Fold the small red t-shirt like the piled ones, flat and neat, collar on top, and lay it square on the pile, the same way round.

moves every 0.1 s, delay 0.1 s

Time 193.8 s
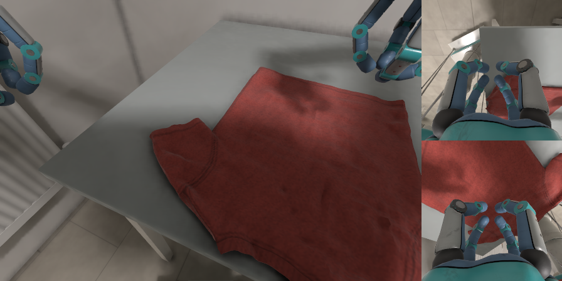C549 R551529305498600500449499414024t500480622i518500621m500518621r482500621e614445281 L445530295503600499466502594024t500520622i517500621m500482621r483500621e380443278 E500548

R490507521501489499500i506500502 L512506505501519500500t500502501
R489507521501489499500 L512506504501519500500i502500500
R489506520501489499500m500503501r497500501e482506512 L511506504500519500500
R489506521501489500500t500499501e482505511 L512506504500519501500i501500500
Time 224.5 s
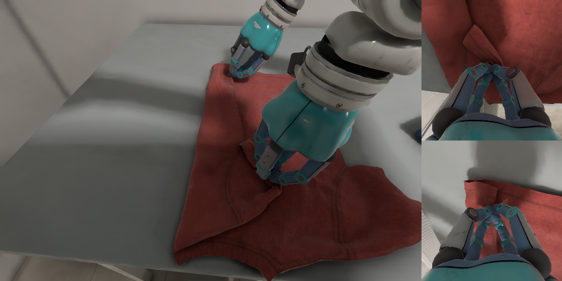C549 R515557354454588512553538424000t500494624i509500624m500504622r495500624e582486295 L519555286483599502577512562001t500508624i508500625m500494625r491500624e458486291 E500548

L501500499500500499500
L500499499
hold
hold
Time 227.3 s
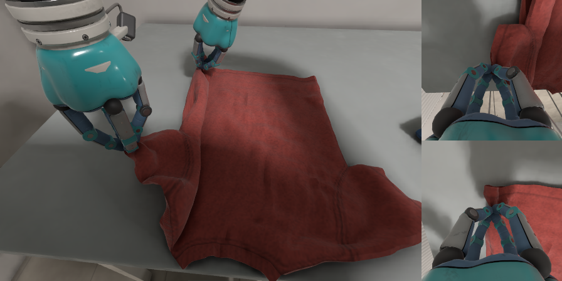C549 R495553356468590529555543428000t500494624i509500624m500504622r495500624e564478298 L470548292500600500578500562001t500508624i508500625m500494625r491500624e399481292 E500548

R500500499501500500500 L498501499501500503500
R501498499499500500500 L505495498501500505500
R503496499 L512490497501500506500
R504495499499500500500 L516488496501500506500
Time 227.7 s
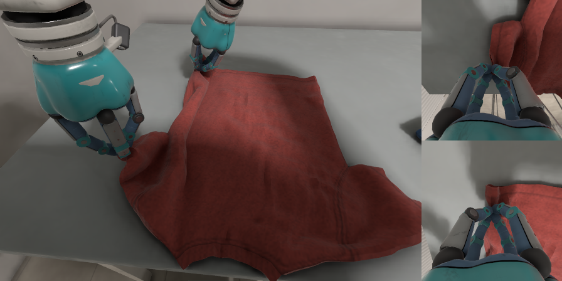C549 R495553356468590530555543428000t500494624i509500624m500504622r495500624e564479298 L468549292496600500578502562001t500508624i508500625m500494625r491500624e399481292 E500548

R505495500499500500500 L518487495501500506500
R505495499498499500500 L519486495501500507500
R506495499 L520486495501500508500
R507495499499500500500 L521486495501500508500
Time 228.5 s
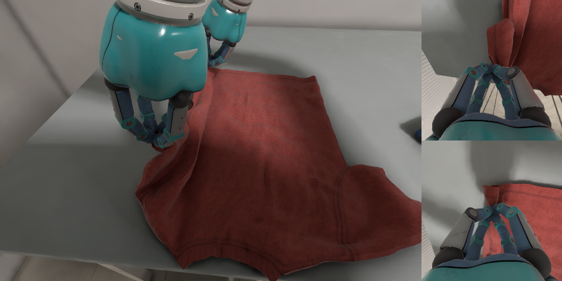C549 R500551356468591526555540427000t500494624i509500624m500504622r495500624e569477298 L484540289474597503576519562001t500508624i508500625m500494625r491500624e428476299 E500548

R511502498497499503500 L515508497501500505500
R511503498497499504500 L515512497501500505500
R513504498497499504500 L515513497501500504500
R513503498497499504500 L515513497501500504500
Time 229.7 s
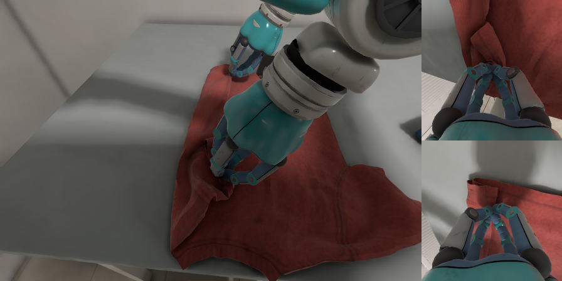C549 R515557354455588513553538424000t500494624i509500624m500504622r495500624e583485295 L505555286460592505572528563001t500508624i508500625m500494625r491500624e457485292 E500548

R500498499
hold
hold
hold
Rt500528477i463500465m500467468r536500462 L502498499t500471477i460500462m500538462r538500465
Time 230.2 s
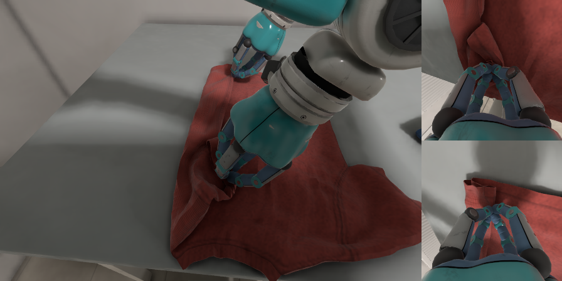C549 R516557354454588512553538424000t500494624i509500624m500504622r495500624e583486295 L505555286460591504572529563001t500508624i508500625m500494625r491500624e458486292 E500548

R501498499t500518486i473500478m500477481r526500477 L505497499t500481485i471500476m500528476r528500478
R502497499t500500496i494500493m500499496r503500493 L506496499t500499495i494500492m500504492r506500493
R502497499t500487500i509500499m500515501r487500499 L506496499t500511499i510500498m500488498r491500499
R502497499t500486500i510500499m500516502r487500499 L506496498t500512500i512500499m500486499r489500500
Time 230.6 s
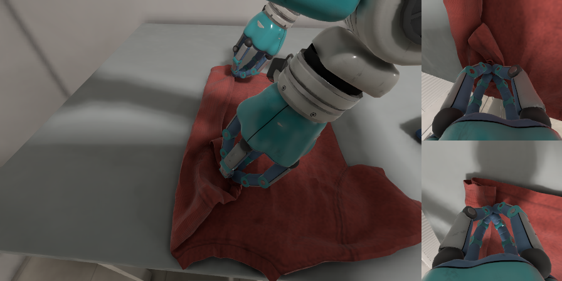C549 R516557354454588512553538424000t500492622i510500623m500505620r493500623e584486295 L507554286460591504572529563004t500510622i510500623m500492623r490500622e459486291 E500548

R502496499t500487501i511500501m500513503r489500501 L505496498t500512501i512500500m500486501r488500501
R503496499t500495500i506500501 L505495499t500504501i506500501m500493501r494500501
R504496499t500500501i502500501 L506495500i502500501m500498501
R505494499500500498500t500501500 L508494499500500497500
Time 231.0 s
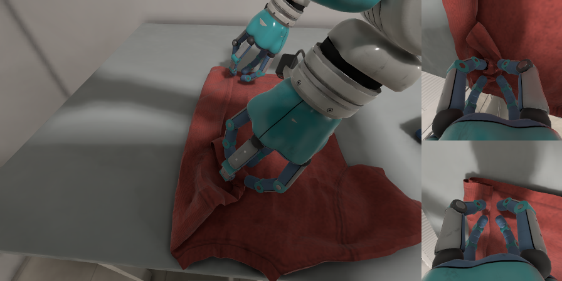C549 R517556354454588512553538424026t500479623i520500623m500518623r482500623e585485295 L509553285460591504572529563028t500521623i521500622m500479623r480500623e462485290 E500548

R505492499499500496500t500501500 L511493499500500494500t500499500i499500500r501500500
R506491498499500495500 L512492500499500492500m500501500
R508490497499500495500 L512491499499500492500
R509488497499500496500 L510490499499500492500
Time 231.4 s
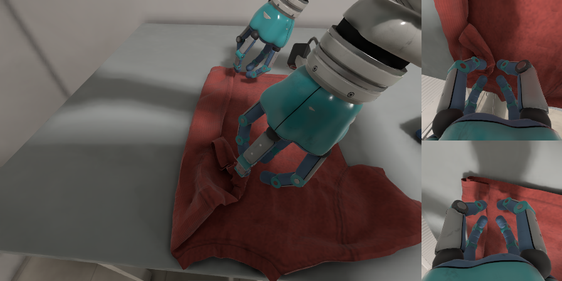C549 R520553353459591511555534423026t500480623i520500623m500519623r481500623e586482296 L515551285468595503574523563027t500520623i520500623m500480623r480500623e462484290 E500548

R511487497499500495500t500496500i504500500m500505500r496500500 L507489499499500492500t500504500i503500500m500496500r496500500
R512485496500500493500 L503486500499500492500
R515483494500501491500 L500484500500500492500i503500500
R518482491500501490500r498500500 L498481499500500492500
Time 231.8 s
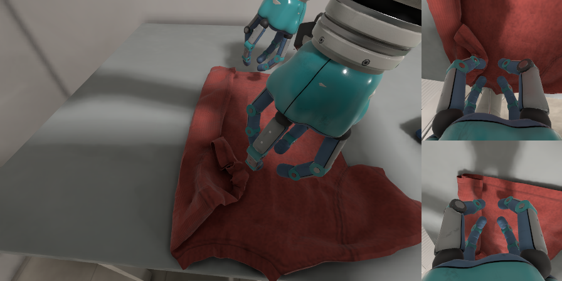C549 R525548352467594510557528423033t500477623i523500623m500523623r478500623e588476296 L517546286480598502577515562033t500523623i522500623m500477623r477500623e458482292 E500548

R521481490501501489500e510474499 L497478499499500492500
R524479488501500489500e513473497 L495475500499500492500
R527477486501500490500e516473495 L493473500499500492500e488495505
R530477484501501490500 L491471500499500492500e476492507
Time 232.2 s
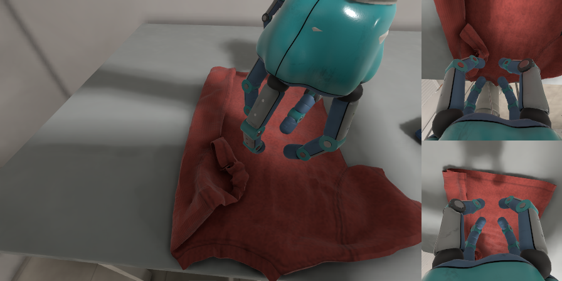C549 R533541348481597512560521423034t500476623i524500623m500524623r476500623e593466295 L516538286490600502578507562034t500524623i523500623m500476623r476500623e450479296 E500548

R529476485501501490500 L489471501499500493500e477492506
R518485489 L492481500499500496500e484493504
R506493496500500498500 Le495498501
R501499499499500499500 L501498500500500500500
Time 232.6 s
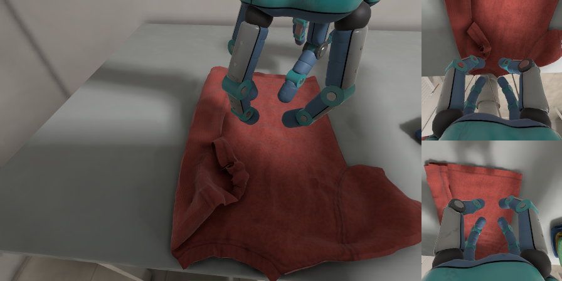C549 R545532343494599513562514423034t500476623i524500623m500524623r476500623e600456292 L513527286500600500578500562034t500524623i523500623m500476623r476500623e442476298 E500548

hold
hold
L491506497500505500500t500495500i496500500m500504500r504500500
L482513496500510500500t500494500i495500500m500505500
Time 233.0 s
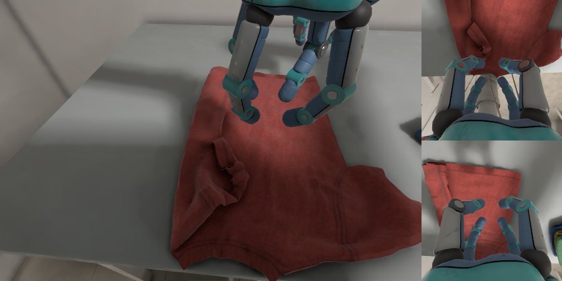C549 R545533343494599512562513422034t500476623i524500623m500524623r476500623e600456292 L513528286500600500579500561034t500524623i523500623m500476623r476500623e442476298 E500548

L479516496500512500500t500494500i495500500m500505500r505500500
L481515496500511500500t500494500i495500500m500505500r505500500
L484515497500511500500t500494500i495500500m500505500r505500500
L485515497500512500500t500494500i495500500m500505500r505500500
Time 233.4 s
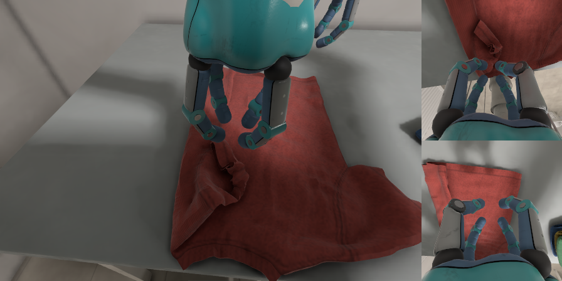C549 R545533343494599512562513422034t500476623i524500623m500524623r476500623e600456292 L504535285500600500588500547020t500516623i518500623m500482623r482500623e434479298 E500548

L487515498500512500500t500494500i495500500m500505500r505500500
L490515497500511500500t500494500i495500500m500506500r505500500
L494514498500511500500t500494500i495500500m500506500r505500500
L496514498500511500500t500494500i494500500m500506500r505500500
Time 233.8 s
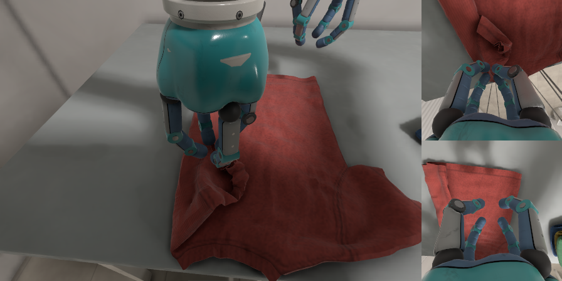C549 R545533343494599512562513422034t500476623i524500623m500524623r476500623e600456292 L499542284500600500595500531007t500508624i512500623m500488624r487500623e429482298 E500548

L498515499500507500500i494500500m500506500r505500500
L500515499t500497499i494500499m500506499r506500499
L501515499i493500499m500506499r507500499
L502515499t500496498i494500497m500505498r505500498
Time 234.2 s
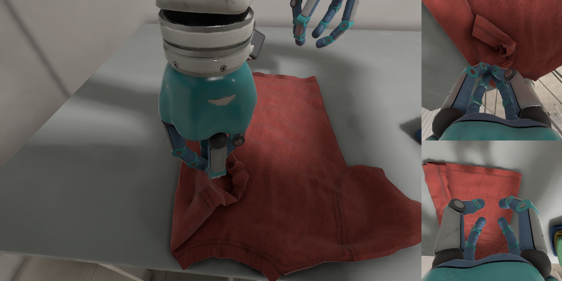C549 R545533343494599512562513422034t500476623i524500623m500524623r476500623e600456292 L499549284500600500597500523000t500505624i509500625m500493624r491500624e428485297 E500548

L502513499t500493497i491500495m500507496r507500496
L501512500m500508496r507500496
L501511500t500494497m500507496r507500496
L501509499t500484490i478500485m500521486r521500486
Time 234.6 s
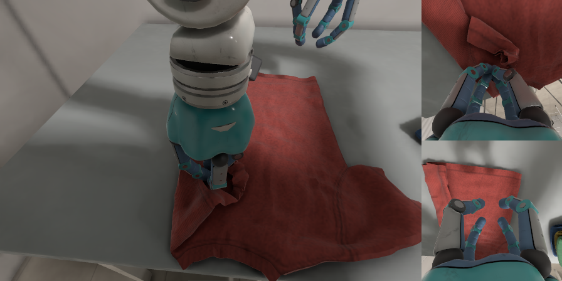C549 R545533343494599512562513422034t500476623i524500623m500524623r476500623e600456292 L499555284500600500597500523000t500505624i508500624m500494624r491500624e429489296 E500548

L501508499t500475480i466500471m500533471r533500472
L501507500t500471475i462500463m500537463r537500464
L500506500m500536464r536500465
L500504499t500472476
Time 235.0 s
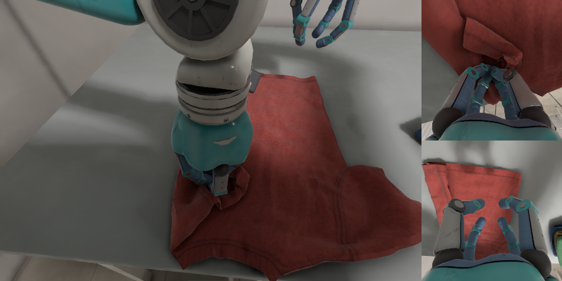C549 R545533343494599512562513422034t500476623i524500623m500524623r476500623e600456292 L500559284500600500597500523000t500503623i506500623m500495623r494500623e429491295 E500548

L500502499i463500464r535500466
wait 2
L500500499
Lt500473477i464500465m500535466r535500467
L501500500t500488490i479500483m500520483r520500484
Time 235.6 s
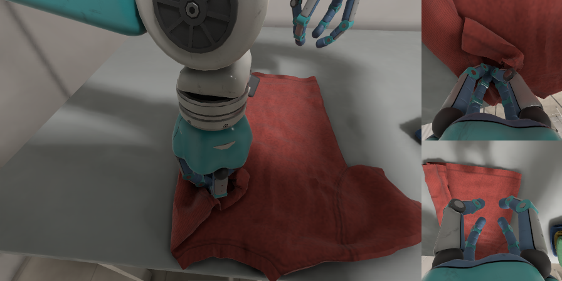C549 R545533343494599512562513422034t500476623i524500623m500524623r476500623e600456292 L500560284500600500597500523000t500503623i506500623m500495623r494500623e429492295 E500548

L502500500t500514500i510500499m500489499r488500500
Lt500542502i545500501m500454501r459500502
L503499500t500548501i546500501r450500500
L503500500t500545498i550500497m500455500r451500497
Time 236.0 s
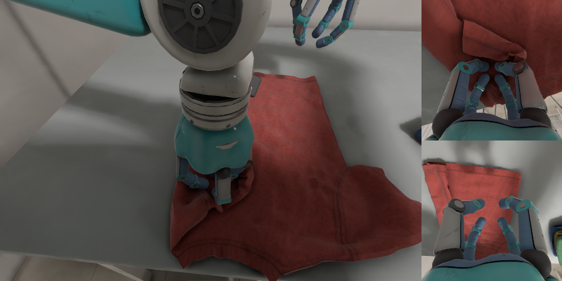C549 R545533343494599512562513422034t500476623i524500623m500524623r476500623e600456292 L500560285500600500597500523035t500526625i525500624m500478623r475500624e430492295 E500548

L502502500t500533492i538500492m500465495r463500492
L502501500t500522493i528500492m500472495r485500497
L503500499t500501500i516500494m500480495r503500501
L503499499t500490504i496500502r510500503
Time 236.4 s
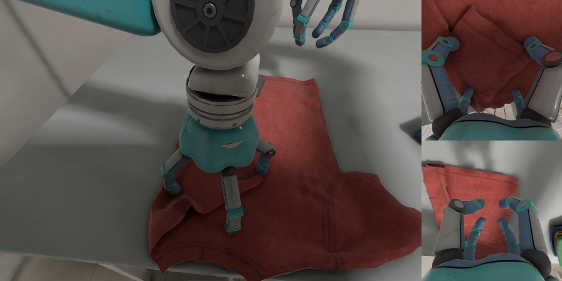C549 R545533343494599512562513422034t500476623i524500623m500524623r476500623e600456292 L502561285500600500597500523118t500568618i569500618m500437621r435500620e431492295 E500548

L503499500t500488504i486500505m500497499
L503499500t500492502i486500506m500506503r506500502
L503498500t500488501i479500504m500523505r515500501
L503498500t500479499i467500500m500538502r529500498
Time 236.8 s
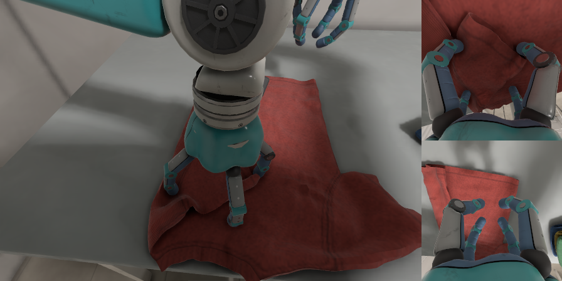C549 R545533343494599512562513422034t500476623i524500623m500524623r476500623e600456292 L503561285500600500597500523108t500555623i560500622m500434620r445500623e433493295 E500548

L503499500t500470496i454500492m500550494r542500491
L503500499t500477495i464500491m500538492
L503500499t500488497i484500495m500518495r514500496
L503499500t500488498i492500498m500509498r507500499
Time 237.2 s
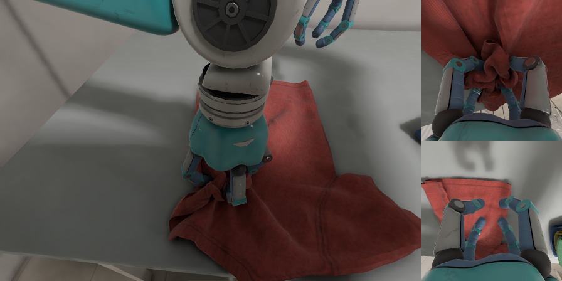C549 R545533343494599512562513422034t500476623i524500623m500524623r476500623e600456292 L504561285500600500597500523032t500525619i519500618m500480618r484500617e434492295 E500548

L503499500t500494501i499500501m500502501r500500502
L503499500t500498502i501500502m500499502r498500503
L503499500i501500502m500499502
L503499500i502500502m500499501r497500502
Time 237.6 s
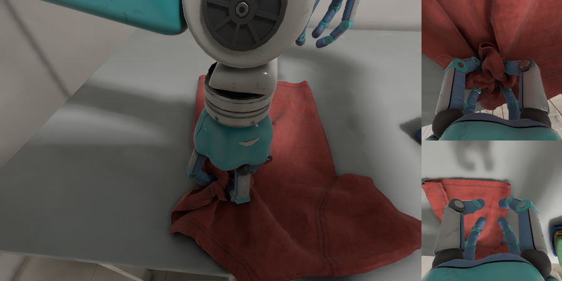C549 R545533343494599512562513422034t500476623i524500623m500524623r476500623e600456292 L505561286500600500597500523028t500520621i520500620m500479620r482500620e435493295 E500548

L503499500t500501501m500499501r497500502
L503499500i502500501m500499501r497500502
L503500500t500501501i502500501m500498501
L503500500r498500501
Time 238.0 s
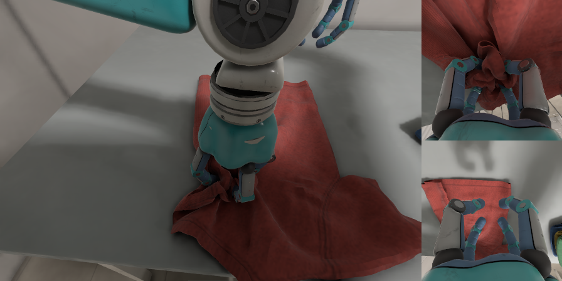C549 R545533343494599512562513422034t500476623i524500623m500524623r476500623e600456292 L507560286500600500597500523032t500522622i522500622m500477622r479500622e436493295 E500548

L503500500m500499501
L503500501i501500501
L503500501t500501501
L503500500r499500500
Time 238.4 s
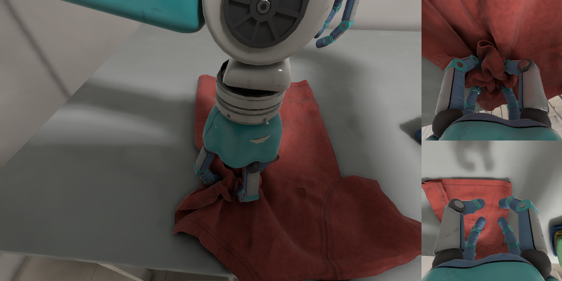C549 R545533343494599512562513422034t500476623i524500623m500524623r476500623e600456292 L508560286500600500597500523034t500522622i523500622m500475622r478500622e437493295 E500548

L503500500
L503500500
L503500500
L503500500
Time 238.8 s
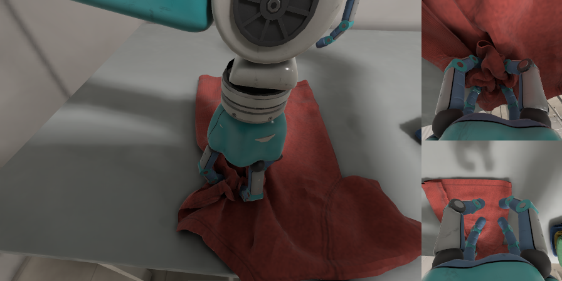C549 R545533343494599512562513422034t500476623i524500623m500524623r476500623e600456292 L509560287500600500597500523035t500523623i524500623m500475623r477500622e439493294 E500548

L503500500
hold
L500500500
hold
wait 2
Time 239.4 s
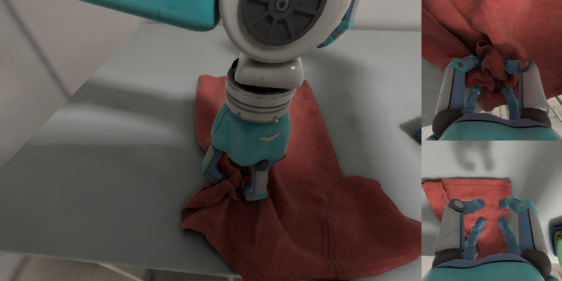C549 R545533343494599512562513422034t500476623i524500623m500524623r476500623e600456292 L510560287500600500597500523035t500523623i524500623m500475623r477500622e439493294 E500548

L498500499t500502500i502500500m500499500r497500500
L497500499t500506500i505500500m500496500r494500500
L497500499t500505500m500497501r495500501
L497500499t500507500i508500501m500492501r493500501
Lt500504500
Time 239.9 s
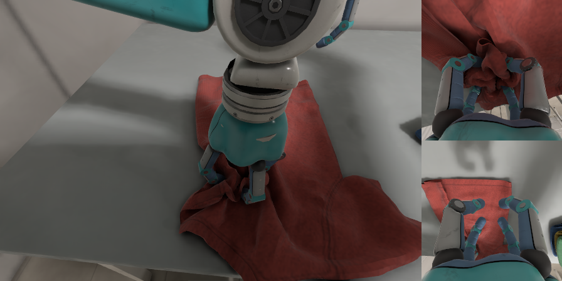C549 R545533343494599512562513422034t500476623i524500623m500524623r476500623e600456292 L509560287500600500597500523041t500528623i527500623m500473623r472500623e439493294 E500548

L498500499t500506500i510500501m500489501r494500500
L497500499t500504500i508500500
L497500499t500506500i511500500m500489500r494500500
L497500499m500491500r496500500
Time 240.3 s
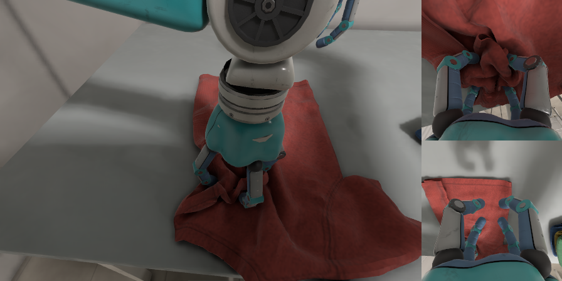C549 R545533343494599512562513422034t500476623i524500623m500524623r476500623e600456292 L508560286500600500597500523056t500534623i536500623m500465623r466500623e438493295 E500548

Lt500505500i510500500m500489500r494500500
L498500499t500505500i508500499m500491500r495500500
L497500498t500505500i508500499m500491500r494500500
L497500499t500505500i507500499m500492500r495500500
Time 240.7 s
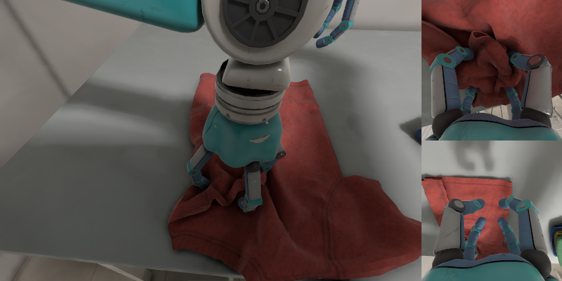C549 R545533343494599512562513422034t500476623i524500623m500524623r476500623e600456292 L508560286500600500597500523071t500540623i545500623m500455623r461500623e437492295 E500548

L497500499t500505500i506500500m500493500r495500500
Lt500505500i506500500m500493500r494500500
L498500499t500504500i505500500
L497499499t500505500i506500500m500494500r494500500
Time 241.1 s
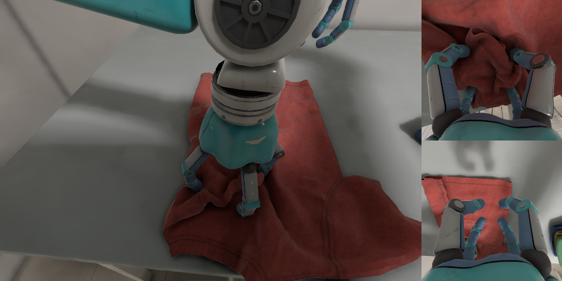C549 R545533343494599512562513422034t500476623i524500623m500524623r476500623e600456292 L507560286500600500597500523084t500546623i552500622m500448623r455500623e436493295 E500548

L497499499t500504500
L498500499t500505500i505500500m500495500r495500500
L498500498t500504500r496500500
L497499498t500505500i504500501m500495500r495500500
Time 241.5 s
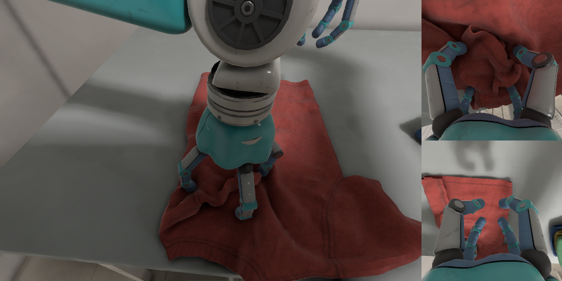C549 R545533343494599512562513422034t500476623i524500623m500524623r476500623e600456292 L506561286500600500597500523094t500551623i557500622m500443623r449500623e436493295 E500548

Lt500504500r496500500
L498500499m500498500
hold
Li499500500m500501500
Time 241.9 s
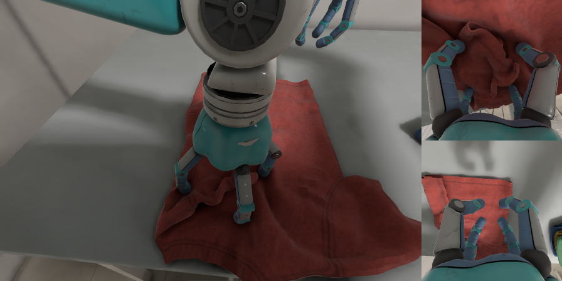C549 R545533343494599512562513422034t500476623i524500623m500524623r476500623e600456292 L505561286500600500597500523102t500555623i560500623m500440623r445500623e435493295 E500548

Lm500502500
Li498500500
Lt500497500i496500501m500505501r504500500
Lt500493500i490500501m500512501r510500500
Lt500490500i485500501m500517501r515500500
Lm500514501r511500500
Li493500500m500508500r505500500
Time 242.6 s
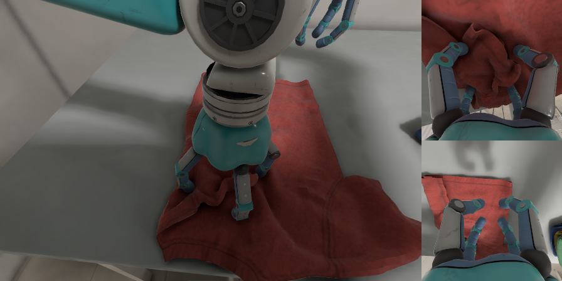C549 R545533343494599512562513422034t500476623i524500623m500524623r476500623e600456292 L505560286500600500597500523091t500551623i555500624m500446623r451500623e435492295 E500548

L500500499t500498500m500503500
hold
Lt500496500i497500500m500503500r502500500
Lt500497500
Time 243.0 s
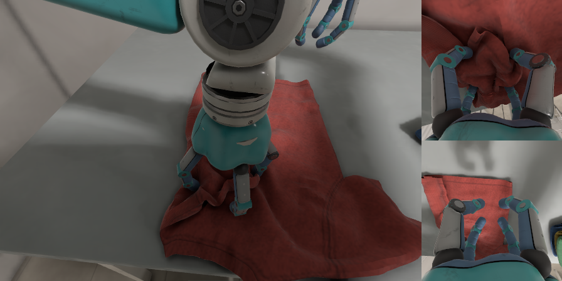C549 R545533343494599512562513422034t500476623i524500623m500524623r476500623e600456292 L505560286500600500597500523077t500545623i547500624m500454623r458500623e435492295 E500548

Lt500502500i501500500m500499500r497500500
Lt500512501i509500500m500490501r487500501
Lt500518500i515500500m500484500r480500500
Lt500515499i515500499m500484499r483500499
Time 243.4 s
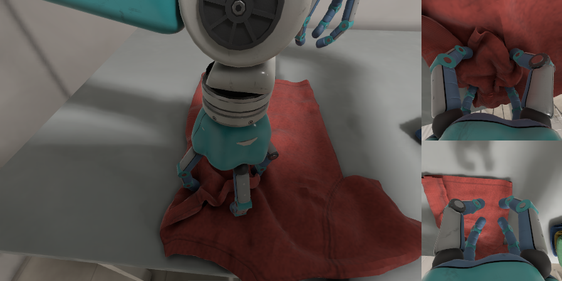C549 R545533343494599512562513422034t500476623i524500623m500524623r476500623e600456292 L505560286500600500597500523076t500544623i546500624m500455623r458500624e435492295 E500548

Lt500508499i512500499m500487499
Li508500499m500491499
Li506500499m500494499
hold
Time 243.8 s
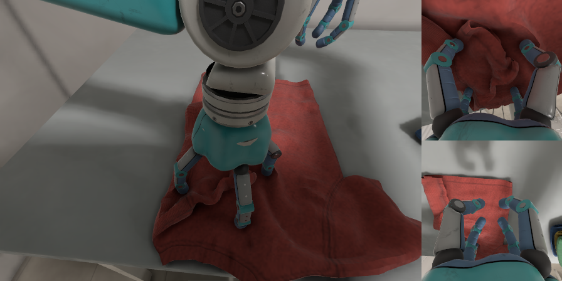C549 R545533343494599512562513422034t500476623i524500623m500524623r476500623e600456292 L505560286500600500597500523111t500561623i563500623m500437623r439500623e435492295 E500548

hold
Li501500499m500499500
Lm500501500
Lt500504500i503500499m500498500r496500500
Lt500505500i505500500m500496500r495500500
Li505500500
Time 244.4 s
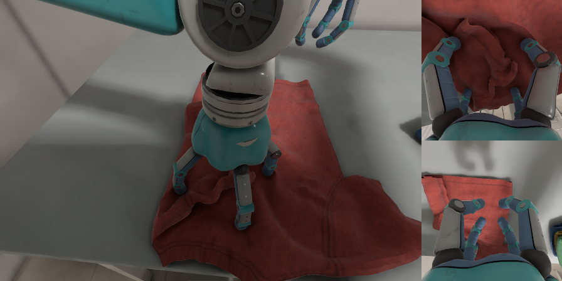C549 R545533343494599512562513422034t500476623i524500623m500524623r476500623e600456292 L505561286500600500597500523117t500564623i566500622m500434622r437500623e434493295 E500548

Lt500502500r498500500
hold
Li500500501m500500501
L499499500t500503500i502500501m500498501r497500500
Lt500506500i505500500m500494500r494500500
L499499499t500505500
Li504500499m500496499
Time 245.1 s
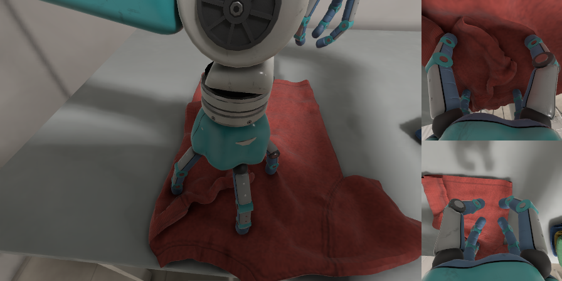C549 R545533343494599512562513422034t500476623i524500623m500524623r476500623e600456292 L505561286500600500597500523126t500570623i572500623m500429623r430500623e434492295 E500548

Li502500500
Lm500499500
hold
L499494500i499500500m500500501
L499488500i499500500m500501500
L500481499i498500500m500502500
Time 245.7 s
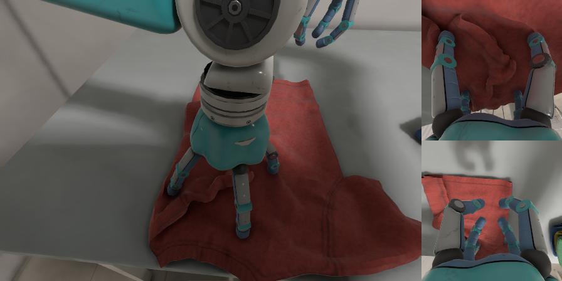C549 R545533343494599512562513422034t500476623i524500623m500524623r476500623e600456292 L504560286500600500597500523126t500572623i574500623m500425623r427500623e434492295 E500548

L500477499t500496500i496500500m500505500r504500500
L498477499500496500500t500488500i488500500m500512500r512500500
L495478500500491500500t500488500i489500500m500511500r512500500
L489479500500489500500t500490500i489500500m500510500r510500500
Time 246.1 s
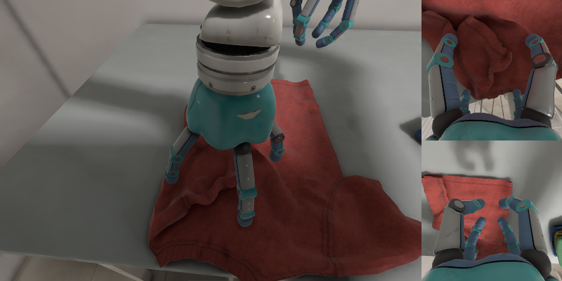C549 R545533343494599512562513422034t500476623i524500623m500524623r476500623e600456292 L504552286500600500597500524126t500570623i570500624m500430624r430500623e433488297 E500548

L484479501500488500500t500500501i497500501m500503501r504500501
L478479501500488500500t500491502i482500502m500518502r518500502
L473478501500488500500t500502499i498500499m500502499r502500499
L468478502500488501500t500500498
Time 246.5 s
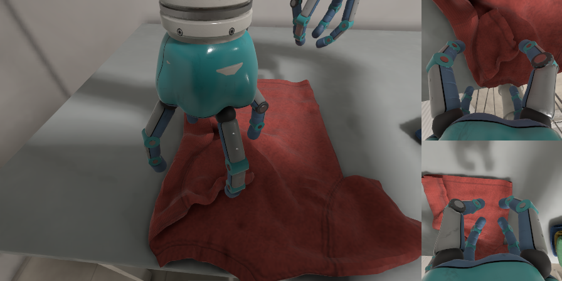C549 R545533343494599512562513422034t500476623i524500623m500524623r476500623e600456292 L497543286501600500591500542102t500558624i556500625m500443625r445500624e426484298 E500548

L465478502500489501500t500502499i502500499m500497499r497500499
L461478502500489500500t500498500i503500499m500498499r497500500
L460479501500489500500r498500500
L473486500500493500500t500499500
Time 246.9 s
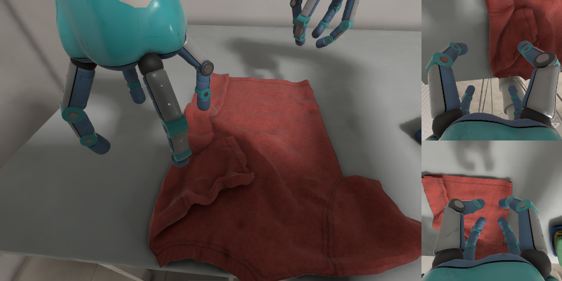C549 R545533343494599512562513422034t500476623i524500623m500524623r476500623e600456292 L484535287500600500583500555100t500558623i555500624m500444624r445500623e410478296 E500548

L490494500
hold
hold
E499502
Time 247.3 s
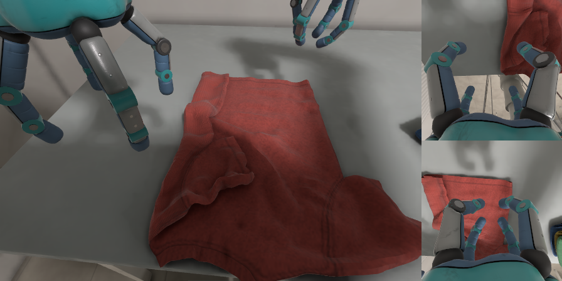C549 R545533343494599512562513422034t500476623i524500623m500524623r476500623e600456292 L475530288501600500578499562099t500557623i557500623m500444623r444500623e403476294 E500548

E491514
E477534
E467549
E470546
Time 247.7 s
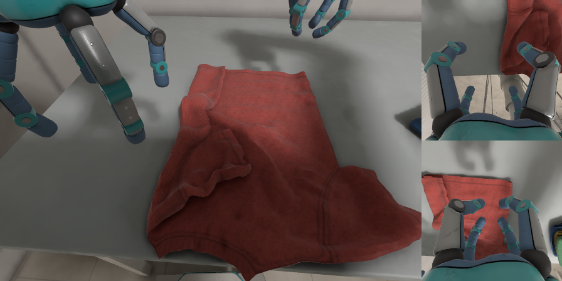C552 R541532345494599512564513425034t500476623i524500623m500524623r476500623e597455296 L473529288500600500576500565099t500557623i557500623m500444623r444500623e401475292 E498551

hold
hold
hold
hold
